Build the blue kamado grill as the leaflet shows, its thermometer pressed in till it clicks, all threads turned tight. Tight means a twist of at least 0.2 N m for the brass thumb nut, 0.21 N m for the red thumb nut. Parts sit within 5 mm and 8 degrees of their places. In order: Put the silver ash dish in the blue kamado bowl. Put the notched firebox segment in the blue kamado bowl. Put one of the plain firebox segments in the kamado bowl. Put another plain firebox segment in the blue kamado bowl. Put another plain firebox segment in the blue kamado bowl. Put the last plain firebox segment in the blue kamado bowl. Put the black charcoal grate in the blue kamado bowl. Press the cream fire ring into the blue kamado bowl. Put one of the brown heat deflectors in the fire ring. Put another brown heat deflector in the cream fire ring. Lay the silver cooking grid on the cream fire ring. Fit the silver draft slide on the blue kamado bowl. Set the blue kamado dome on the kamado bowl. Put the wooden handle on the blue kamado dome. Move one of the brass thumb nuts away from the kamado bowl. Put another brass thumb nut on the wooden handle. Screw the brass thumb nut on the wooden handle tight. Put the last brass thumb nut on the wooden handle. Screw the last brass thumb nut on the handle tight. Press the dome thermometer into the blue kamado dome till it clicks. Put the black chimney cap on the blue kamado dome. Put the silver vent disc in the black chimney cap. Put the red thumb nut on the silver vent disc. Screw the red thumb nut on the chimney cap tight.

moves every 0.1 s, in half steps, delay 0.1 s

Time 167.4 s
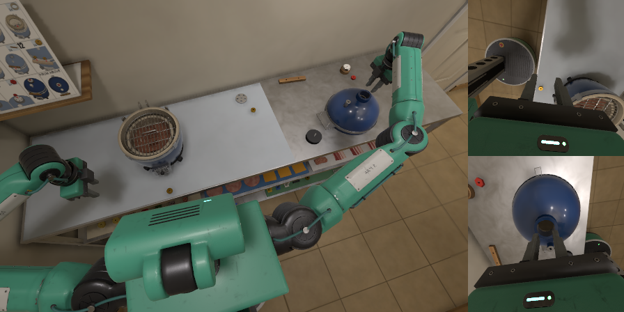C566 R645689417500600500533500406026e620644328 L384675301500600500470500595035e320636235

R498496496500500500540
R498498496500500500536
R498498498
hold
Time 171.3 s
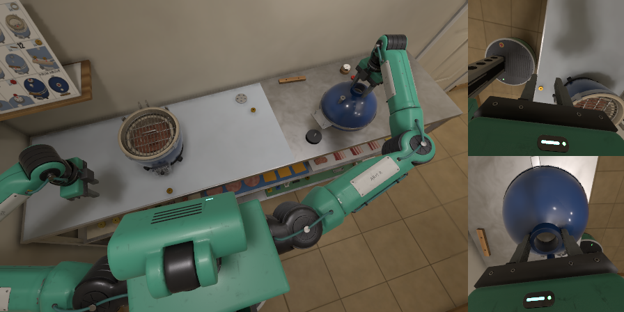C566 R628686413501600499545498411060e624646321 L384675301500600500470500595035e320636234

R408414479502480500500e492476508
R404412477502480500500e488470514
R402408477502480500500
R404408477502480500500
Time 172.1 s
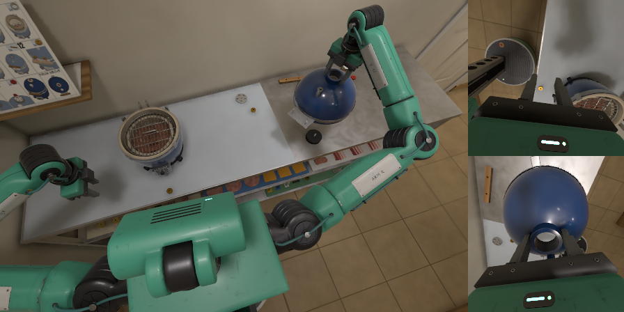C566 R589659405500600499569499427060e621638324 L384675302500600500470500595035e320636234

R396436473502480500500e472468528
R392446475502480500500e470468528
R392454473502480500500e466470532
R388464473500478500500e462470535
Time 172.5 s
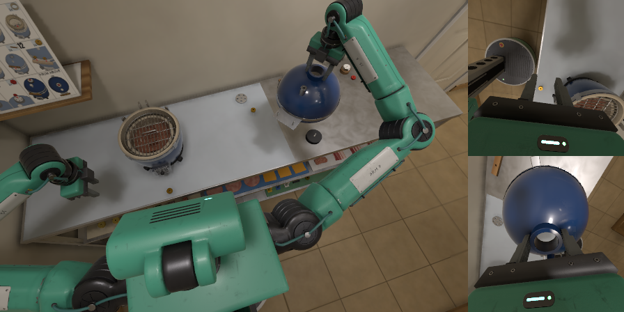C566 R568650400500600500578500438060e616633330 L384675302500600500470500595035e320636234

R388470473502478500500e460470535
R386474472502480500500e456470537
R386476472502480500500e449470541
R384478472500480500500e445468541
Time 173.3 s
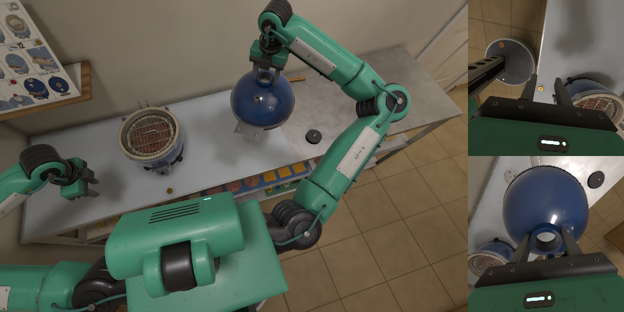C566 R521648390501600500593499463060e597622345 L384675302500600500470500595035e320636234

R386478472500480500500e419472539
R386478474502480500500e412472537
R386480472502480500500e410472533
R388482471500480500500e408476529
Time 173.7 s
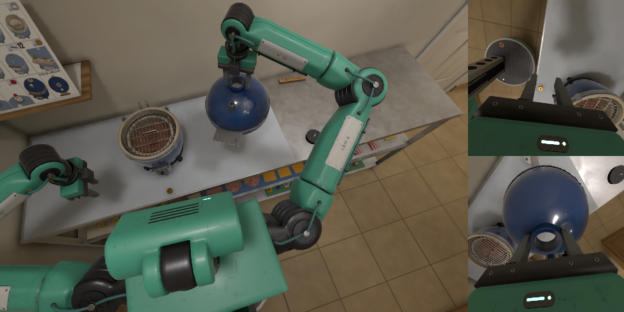C566 R497648385500600500597500477060e581617353 L384676302500600500470500595035e320636234

R390482471500480500500e404478525
R390484471502480500500e402482521
R390484471502482502500e400484517
R390486473500482502500e396486513
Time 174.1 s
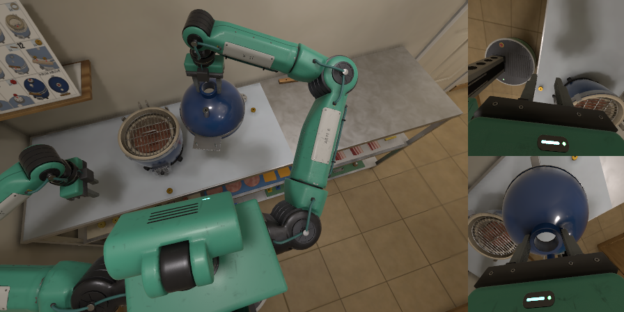C566 R476648380500600500600499490060e561613359 L384676302500600500470500595035e320636234

R392486473500480500500e394488507
R392486473500480500500e390494503
R392486471500482500500e392494495
R392486471500482502500e392494489
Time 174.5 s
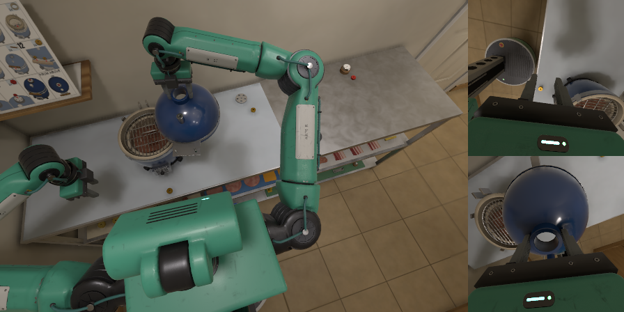C566 R449650374501600500600499507060e539612361 L384676302500600500470500595035e320636234

R392486473500482502500e390498483
R394486473500482502500e388502479
R394486473500482500500e386504470
R410486477502484500500e402504467
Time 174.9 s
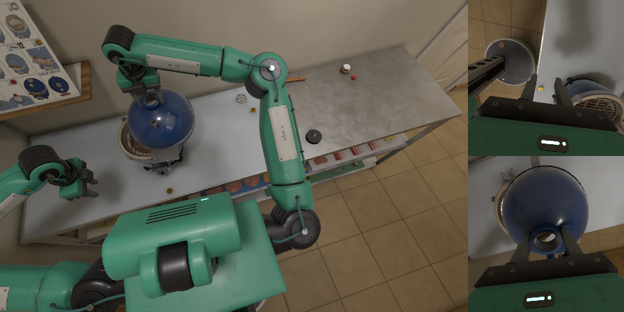C566 R425651369500600500598500521060e516612359 L384676302500600500470500595035e320636234

R438484485502490502500e430502473
R472482492500496502500e460498483
R496480498e480498490
Re490498494
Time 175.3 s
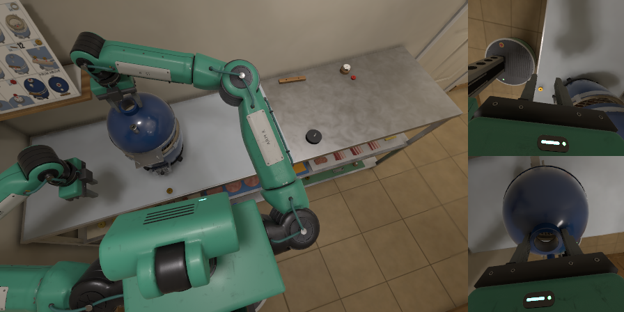C566 R409652365500600500595500530060e502613354 L383676301501600500470500595035e320636235

hold
hold
hold
hold
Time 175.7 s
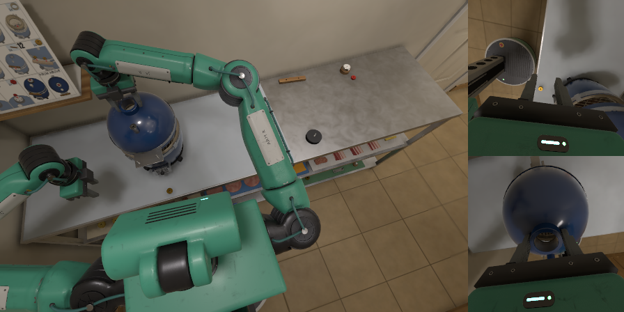C566 R409652366500600500596500529060e501613354 L384676302501600500470500595035e320636235

R508480496
R510480496
hold
hold
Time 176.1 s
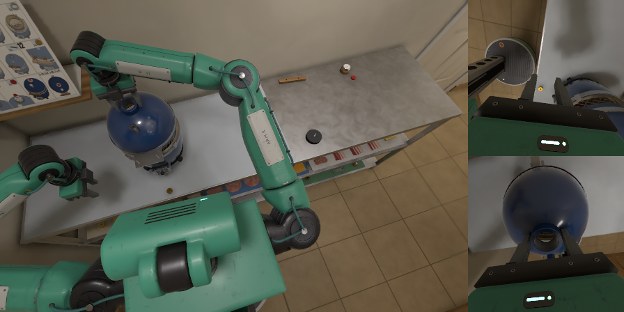C566 R410651366500600500596500529060e502613354 L384676302501600500470500595035e320636235

hold
R502490504492500498500
R500496510486500496500
R500494508490500496500
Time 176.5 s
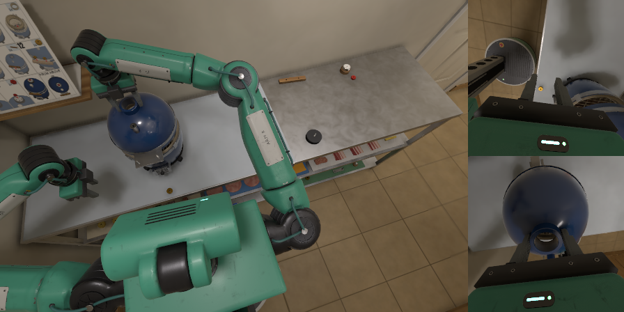C566 R410652366501600498596500529060e501614354 L384676301501600500470500595035e320636235

hold
hold
hold
hold
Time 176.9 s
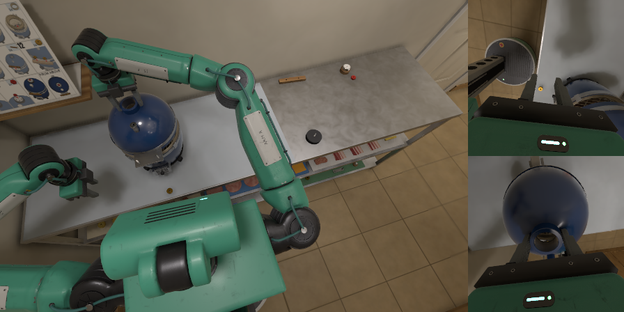C566 R409653367502600494596500529060e499616354 L384676301501600500470500595035e320636235

hold
R504484498
R504484498
hold
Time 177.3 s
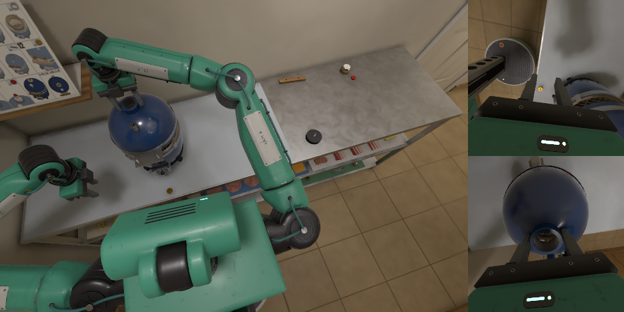C566 R409653368502600494596500530060e499616354 L384676302501600500470500595035e320636235

R506482496498502500500
hold
hold
R504484496
R504488496
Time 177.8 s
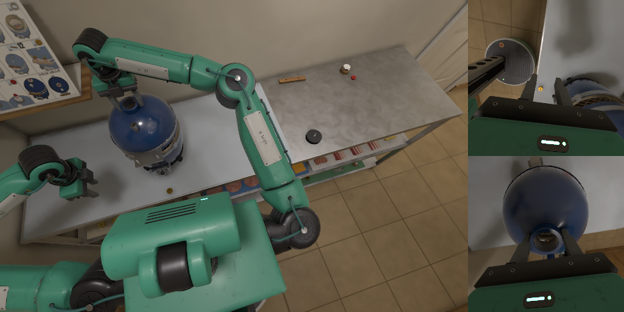C566 R409653368502600493596500529060e499616354 L384676302501600500470500595035e320636235

R504492496
R506494496
R506494496
R504492498
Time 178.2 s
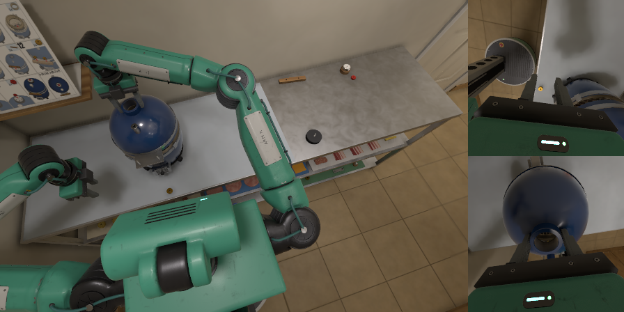C566 R409656367502600493596500529060e499617355 L384676302501600500470500595035e320636235

R504492498
R504492496
R504494496
R504492496
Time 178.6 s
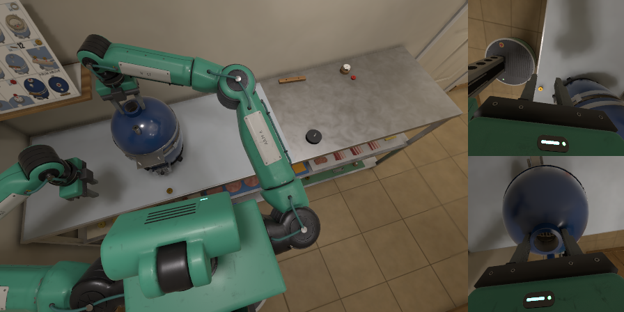C566 R409658368502600493596500529060e499618356 L384676302501600500470500595035e320636235

R504492496e494502496
R506492496e494504498
R506492496e494500496
R504492498e494502496
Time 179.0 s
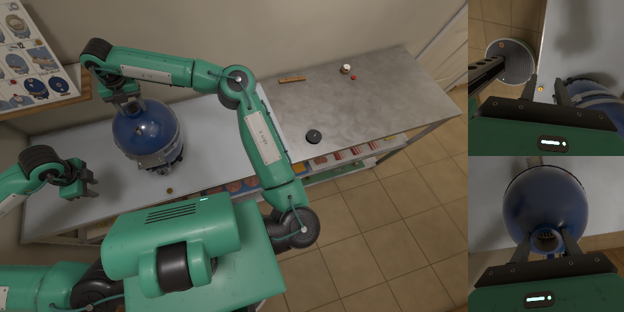C566 R409660368502600493596500529060e500619356 L384676302501600500470500595035e320636234

R504490498e492502496
Re492500496
hold
hold
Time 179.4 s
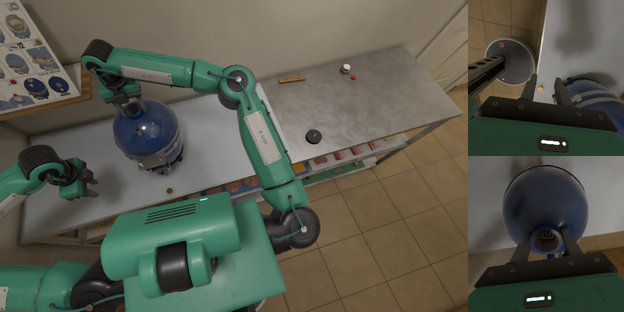C566 R409661368502600493596500529060e500619356 L384676302501600500470500595035e320636235

hold
R504500496500500500528
hold
hold
hold
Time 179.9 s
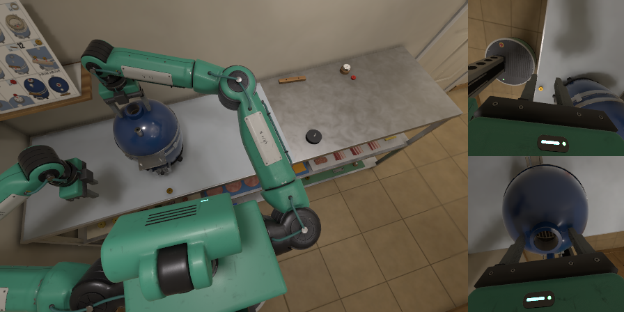C566 R410661367502600493596500529088e500619356 L384676301500600500470500595035e320635235

R502496500
R502484498
R504470498
R504462498
